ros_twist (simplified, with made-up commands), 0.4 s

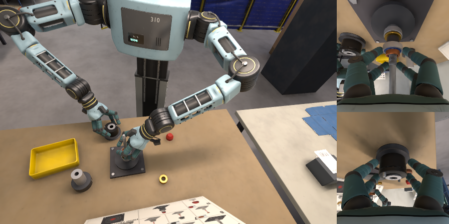R 362 -109 893, 14 53 -84, -96 26 0, 60, tips 18 -37 131, 19 39 131, -19 38 131, -19 -38 131. L 486 -8 942, 17 -62 -77, 97 26 0, 37, tips 19 26 131, 19 -27 131, -19 -15 129, -19 15 129. Base. Camera 814 144 1544, -69 0 -73, -12 99 11

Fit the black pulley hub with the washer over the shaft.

right_twist: {linear: {x: 0.000, y: 0.000, z: 0.000}, angular: {x: 0.00, y: 0.00, z: 0.00}}
right_gripper: {position: 0.033}
right_thumb: {thumb_x: 0.000, thumb_y: 0.027, thumb_z: -0.007}
right_index: {index_x: 0.000, index_y: -0.041, index_z: -0.010}
right_middle: {middle_x: 0.000, middle_y: -0.043, middle_z: -0.009}
right_ring: {ring_x: 0.000, ring_y: 0.041, ring_z: -0.009}
left_twist: {linear: {x: 0.000, y: 0.000, z: 0.000}, angular: {x: 0.00, y: 0.00, z: 0.00}}
left_gripper: {position: 0.058}
left_thumb: {thumb_x: 0.000, thumb_y: 0.039, thumb_z: 0.001}
left_index: {index_x: 0.000, index_y: -0.040, index_z: 0.001}
left_middle: {middle_x: 0.000, middle_y: -0.043, middle_z: 0.004}
left_ring: {ring_x: 0.000, ring_y: 0.044, ring_z: 0.005}
cmd_vel: {linear: {x: 0.000, y: 0.000}, angular: {z: 0.000}}
